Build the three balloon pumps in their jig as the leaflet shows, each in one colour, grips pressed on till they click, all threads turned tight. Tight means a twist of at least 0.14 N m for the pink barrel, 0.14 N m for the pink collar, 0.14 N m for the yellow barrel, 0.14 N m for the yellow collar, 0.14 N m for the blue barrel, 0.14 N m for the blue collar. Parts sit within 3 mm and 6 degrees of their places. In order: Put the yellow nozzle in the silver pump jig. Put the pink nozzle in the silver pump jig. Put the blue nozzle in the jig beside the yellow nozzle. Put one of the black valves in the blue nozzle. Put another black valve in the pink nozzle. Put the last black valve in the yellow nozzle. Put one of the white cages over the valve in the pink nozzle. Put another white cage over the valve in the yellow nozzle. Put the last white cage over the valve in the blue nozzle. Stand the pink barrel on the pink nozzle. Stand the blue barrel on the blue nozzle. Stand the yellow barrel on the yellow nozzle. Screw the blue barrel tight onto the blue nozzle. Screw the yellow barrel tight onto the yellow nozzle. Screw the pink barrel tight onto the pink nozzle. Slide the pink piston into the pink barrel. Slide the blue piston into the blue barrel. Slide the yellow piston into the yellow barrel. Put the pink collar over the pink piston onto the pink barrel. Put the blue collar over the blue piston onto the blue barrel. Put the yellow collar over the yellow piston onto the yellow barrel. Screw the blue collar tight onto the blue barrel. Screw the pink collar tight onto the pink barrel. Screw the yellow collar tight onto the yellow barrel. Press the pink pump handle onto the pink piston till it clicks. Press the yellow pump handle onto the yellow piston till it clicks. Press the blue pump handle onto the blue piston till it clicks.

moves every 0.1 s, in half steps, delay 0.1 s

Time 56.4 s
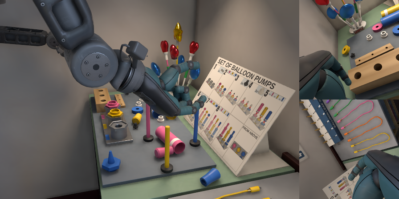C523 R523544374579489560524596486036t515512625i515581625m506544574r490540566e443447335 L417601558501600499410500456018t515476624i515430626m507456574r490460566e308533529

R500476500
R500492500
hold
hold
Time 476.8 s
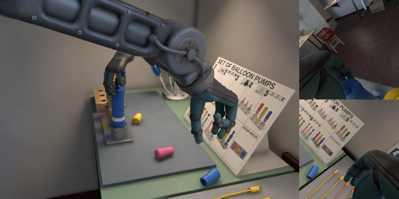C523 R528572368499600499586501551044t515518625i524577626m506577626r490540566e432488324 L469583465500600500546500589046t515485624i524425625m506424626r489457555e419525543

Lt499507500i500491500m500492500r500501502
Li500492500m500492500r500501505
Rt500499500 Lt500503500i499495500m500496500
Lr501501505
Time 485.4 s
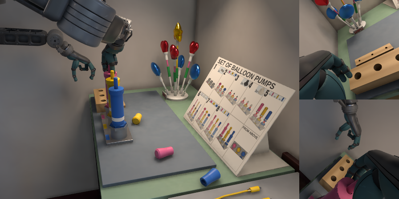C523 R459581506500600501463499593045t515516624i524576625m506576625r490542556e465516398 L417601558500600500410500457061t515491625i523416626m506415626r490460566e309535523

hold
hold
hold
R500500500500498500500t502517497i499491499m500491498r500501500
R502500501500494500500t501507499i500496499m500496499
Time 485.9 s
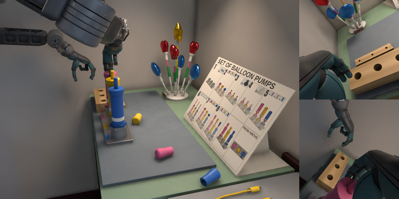C523 R459581506500600501471499596045t515516624i524576625m506576625r490543556e465516396 L417601558500600500410500457061t515491625i523416626m506415626r490460566e310535523

R502500501500482500500t500499500i500501500m500501500r500499500
R500500500500466500500t499497500i500503500m500503500r500499500
R500500500500440500500t499496500i500505500m500505500
R500500500498420499500t499495500i500507500m500506500r500499504
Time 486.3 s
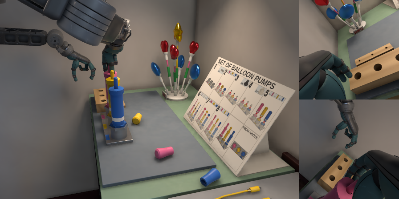C523 R459581506500600501455499589050t515513624i524578625m506578625r490542556e465515400 L417601558500600500410500457061t515491625i523416626m506415626r490460566e310535523

R499498502500404500500t500497500i500505500r500499505
R499498502501396498500r500500506
R500500500501390498500r500499506
R500500500498388499500
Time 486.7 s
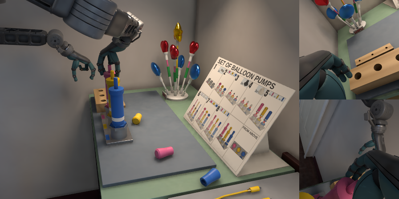C523 R458581506499600501413499550058t515510624i524583625m506583625r490541561e464514413 L417601558500600500410500457061t515491625i523416626m506415626r490460566e310535523

R500500500496398498500r500499503
R500498500496416498500
R501500498498444499500e479476557
R501500498499474497500
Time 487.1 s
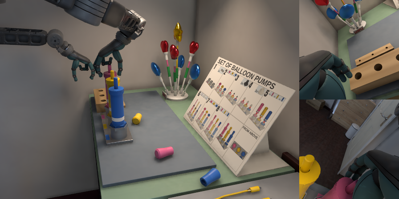C523 R458581507498600501402499482059t515510624i524584625m506583625r490540566e458509434 L417601558500600500410500457061t515491625i523416626m506415626r490460566e310535523

hold
hold
hold
Rt500506500i499494500m500495500
hold
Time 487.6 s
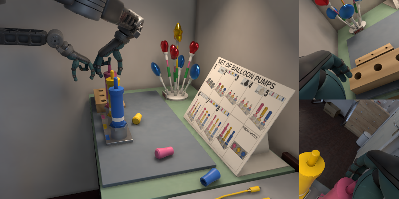C523 R458580506499600500404499471059t515510624i524584625m506583625r490540566e457507437 L417601558500600500410500457061t515491625i523416626m506415626r490460566e310535523

Rt500505500i500495500m500495500
Rt500504500i500495500m500495500
Rt500499500i500495500m500495500
Ri500501500m500498500
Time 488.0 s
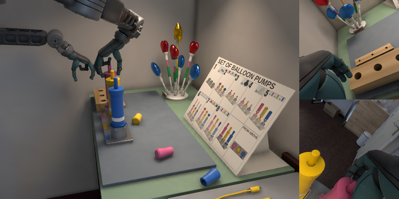C523 R458580506499600500404500471048t515514624i524577625m506577625r490540566e457507437 L417601558500600500410500457061t515491625i523416626m506415626r490460566e310535523

Rt501508499i500498500m500498499
Rt501517498i499495500m500496499r500500497
R502500501500504500500t501521497i499491499m500492498
R502500501500520500500i499490498r500500497
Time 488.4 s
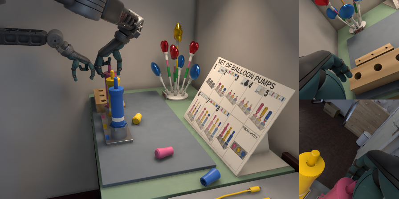C523 R458580506499600500404500471046t515516624i524577626m506577625r490540564e457507437 L417601558500600500410500457061t515491625i523416626m506415626r490460566e310535523

R500502500500544500500t501520497i499488498m500489498r500500497
R501502498502574501500m500489497
R501502498502598501500r500500497e533528396
R501502498502610501500
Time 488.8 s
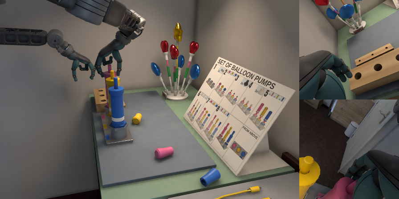C523 R458581507500600500400500508045t514516624i524576625m507576625r490540561e462511423 L417601558500600500410500457061t515491625i523416626m506415626r490460566e310535523

R500502500502610501500t503520496r500501497
R500502500504604502500e516516399
R500502500504600502500
R502502501502588501500r500501499 L500500500
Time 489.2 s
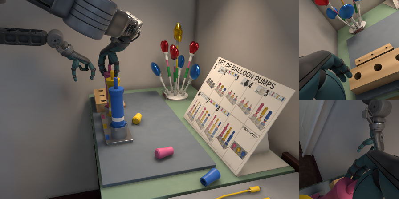C523 R459581506500600500432500574045t515516624i524576625m507576625r490541557e465514403 L417601558500600500410500457061t515491625i523416626m506415626r490460566e310535523

R500502500504574502500
R499502502504546502500
R498500499502520501500r500501499
R499500502
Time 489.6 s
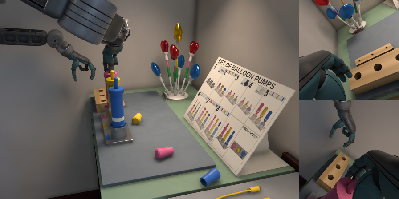C523 R459581506500600501469499595045t515516624i524576625m507576625r490542557e465515396 L417601558500600500410500457061t515491625i523416626m506415626r490460566e310535523

hold
hold
R500500500500498500500t501513498i499494499m499494499
R500500500500494500500t500502500i500499500m500499500
R500500500500482500500t500498500i500502500m500502500
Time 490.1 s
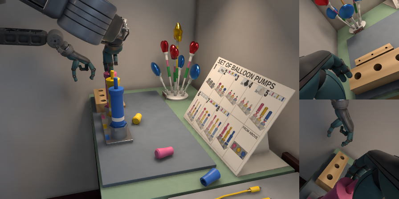C523 R459581506500600501471499596045t515516624i524576625m506576625r490543556e465515396 L417601558500600500410500457061t515491625i523416626m506415626r490460566e310535523

R500500500500466500500t500496500i500504500m501504500
R502500501500442500500t500494500i500507500m500507500r500499502
R502500501500424500500t500496500r500499505
R499498502500408500500t500498500i500503500r500499505
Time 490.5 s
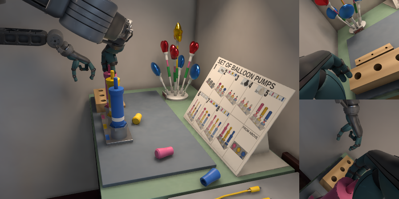C523 R459581506500600500449500586054t515511624i524581626m507580625r490543556e466514400 L417601558500600500410500457061t515491625i523416626m506415626r490460566e310535523

R497500501498396499500r500499506
R499500502498390499500t500501500r500499505
R500500500498388499500r500499504e474468621
R500498500498398499500
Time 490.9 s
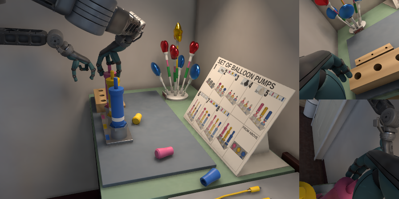C523 R458581507499600501403499525059t515510624i524584626m506584625r490541564e462511424 L417601558500600500410500457061t515491625i523416626m506415626r490460566e310535523

R501498498499414497500
R501500498499440497500
hold
R503500499498492499500
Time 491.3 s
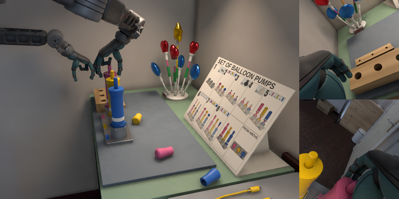C523 R458581507499600501404499472058t515510624i524584626m506584625r490540566e457507437 L417601558500600500410500457061t515491625i523416626m506415626r490460566e310535523

hold
hold
Rt500505500i500495500m500495500
hold
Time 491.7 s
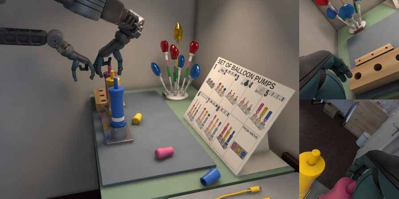C523 R458580506499600500404499471058t515510624i524583626m506583625r490540566e457507437 L417601558500600500410500457061t515491625i523416626m506415626r490460566e310535523

Rt500505500i500495500m500495500
Rt500504500i500495500m500495500
Rt500499500i500495500m500495500
Rt500502500i500499500m500499500
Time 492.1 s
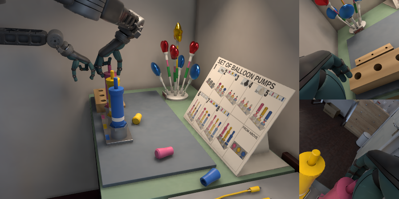C523 R458580506499600500404499471048t515514624i524577626m506577626r490540566e457507437 L417601558500600500410500457061t515491625i523416626m506415626r490460566e310535523

Rt500511499i499497500m500497499r500500499
Rt501520497i499494499m500494498r500500497
R500502500500504500500t501520496i499491498m500491497
R500502500500520500500t501520496i499488498m500489497r500500497
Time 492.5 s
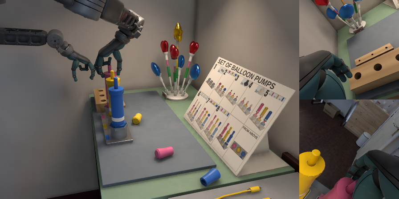C523 R458581506499600500404499471046t515517624i524577626m506577625r490540564e457507437 L417601558500600500410500457061t515491625i523416626m506415626r490460566e310535523

R500500500500540500500r500500497
R500502500500570500500e531516428
R500502500500596500500t502520496r500500497
R500502500502610501500
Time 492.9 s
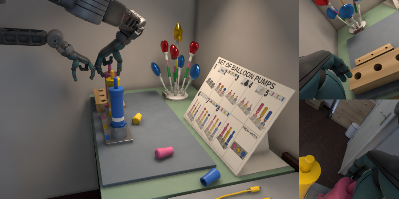C523 R458581507500600500400500506045t514517624i524576625m507577625r490540560e462510424 L417601558500600500410500457061t515491625i523416626m506415626r490460566e310535523

R500502500502610501500r500501497e525522385
R500502500504606502500
R502502501504600502500
R500502500504590502500t503520496r500501499
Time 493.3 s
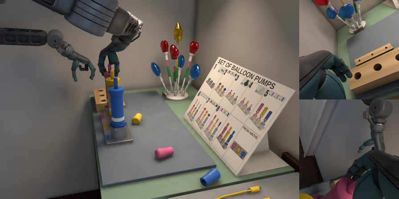C523 R459581507500600500432500573045t514517624i524576625m507577625r490541557e466514403 L417601558500600500410500457061t515491625i523416626m506415626r490460566e310535523

R499502502502576501500e506496452
R499502502502550501500
R499502502502522501500
hold
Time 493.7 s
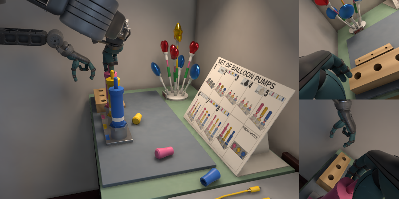C523 R459581507500600501471499596045t515516624i524576625m507576625r490542556e466513397 L417601558500600500410500457061t515491625i523416626m506415626r490460566e310535523

hold
R500500500500498500500t501513498i499493499m499493499r500501500
R500500500500494500500t500503500i500498500m500498500r500501500
R500500500500480500500t500499500i500502500m500502500r500499500
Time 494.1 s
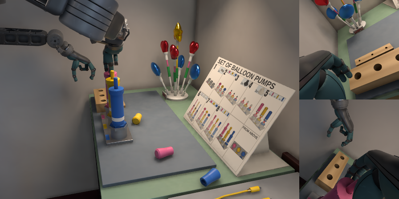C523 R459581506500600501471499596045t515516624i524576625m506576625r490543556e466513397 L417601558500600500410500457061t515491625i523416626m506415626r490460566e310535523

R500502500500464500500t500497500i500504500m500504500r500499500
R502502501500442500500t500495500i500507500m500506500r500499501
R499500502498424499500t500495500i500506500m500505500r500499505
R499498502499408497500t500497500i500503500r500498506
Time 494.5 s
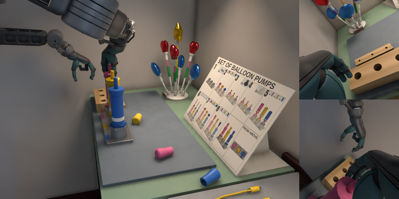C523 R459581506500600500437500578057t515510624i524583626m507582625r490541558e466513404 L417601558500600500410500457061t515491625i523416626m506415626r490460566e310535523

R499498502501398498500r500499506
R500498500500390500500t500501500r500500505
R500498500498388499500r500500503e474470623
R500500500498396499500r500500502
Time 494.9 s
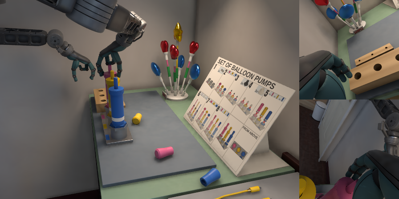C523 R458581507499600501401499515058t515510624i524584626m507583625r490540565e462510424 L417601558500600500410500457061t515491625i523416626m506415626r490460566e310535523

R500500500498414499500
R501500498496442498500
R503500499497472496500
hold
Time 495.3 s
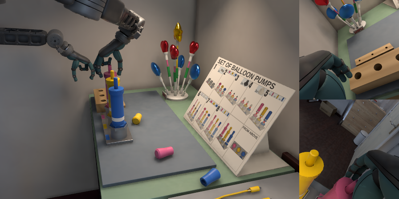C523 R458581507499600500404499472058t515510624i524584626m507583625r490540566e457507438 L417601558500600500410500457061t515491625i523416626m506415626r490460566e310535523

hold
R500500500500500500500
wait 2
Rt500505500i500495500m500495500
hold
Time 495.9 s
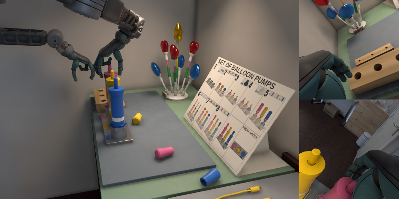C523 R459581507499600500404499471058t515511624i524583626m507583625r490540566e456507438 L417601558500600500410500457061t515491625i523416626m506415626r490460566e310535523

Rt500505500i500495500m500495500
Rt500504500i500495500m500495500
Rt500499500i500495500m500495500
Rt500502500i500498500m500499500
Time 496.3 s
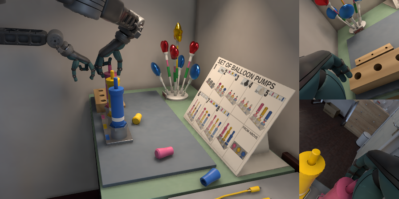C523 R458581507499600500404499471048t515514624i524577626m507577626r490540566e456507438 L417601558500600500410500457061t515491625i523416626m506415626r490460566e310535523

Rt500511499i499497499m500497499r500500498
Rt501520497i499494499m500494498r500500497
R500500500500502500500t501520496i499491498m499491497r500500497
R500500500500518500500t501520496i499489498m499489497r500500497
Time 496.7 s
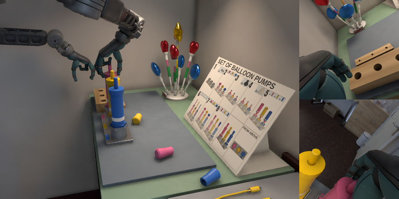C523 R459581507499600500404499471045t515517624i524577625m507577625r490540563e456507438 L417601558500600500410500457061t515491625i523416626m506415626r490460566e310535523

R499500502500542500500r500500497
R500502500500572500500r500500497e533516427
R500502500502596501500r500500497
R501502498502608501500
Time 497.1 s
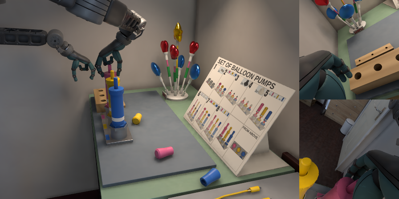C523 R459581507500600500401500516045t515517624i524576625m506577625r490540559e462510425 L417601558500600500410500457061t515491625i523416626m506415626r490460566e310535523

R501502498502610501500r500501498e526520383
R500502500502606501500
R500502500504600502500
R499502502504588502500r500501498e511498432
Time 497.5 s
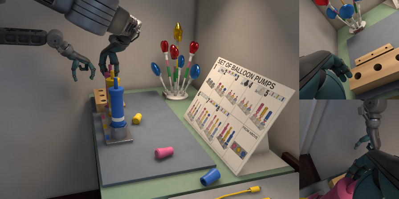C523 R459581507500600500432500573045t515517624i524576625m506577625r490541557e466512408 L417601558500600500410500457061t515491625i523416626m506415626r490460566e310535523

R499502502504576502500
R499500502502550501500
R497502501502524501500
R499502502
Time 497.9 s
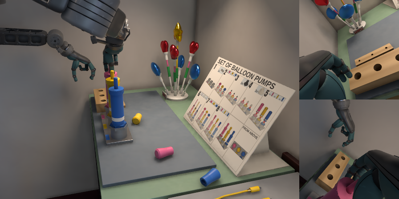C523 R459581507500600501470500596045t514517624i524576625m506577625r490542556e467512398 L417601558500600500410500457061t515491625i523416626m506415626r490460566e310535523

hold
hold
R500500500500498500500t502513498i499494499m500493498r500501500
R500500500500494500500t500503500i500498500m500498500r500501500
R499500502500482500500t500499500i500502500m500502500r500499500
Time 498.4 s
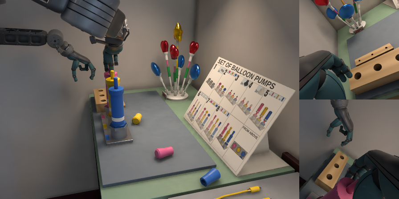C523 R459581507500600501471500596045t514516624i524576625m506577625r490542556e467512397 L417601558500600500410500457061t515491625i523416626m506415626r490460566e310535523

R500500500500466500500t500497500i500504500m500504500r500499500
R502502501500442500500t500495500i500506500m500506500r500499501
R500500500500422500500t500495500i500505500m500505500r500499505
R499498502500408500500t500497500r500498507
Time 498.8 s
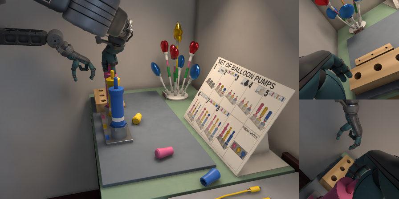C523 R459582506500600500450500587053t515513624i524580625m506581625r490542556e467512401 L417601558500600500410500457061t515491625i523416626m506415626r490460566e310535523

R499500502500398500500r500499507
R500500500498390499500r500500505
R499498502498386499500r500500503e468470620
R500498500498396499500r500500502
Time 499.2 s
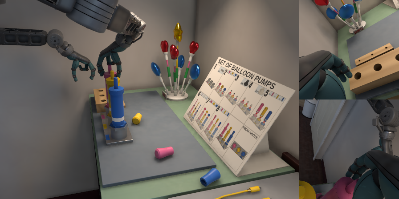C523 R459581507499600501403499525059t515510624i524583625m506584625r490540565e462510425 L417601558500600500410500457061t515491625i523416626m506415626r490460566e310535523

R502498501499414497500
R501500498499440497500
hold
R503502499498492499500t500501500
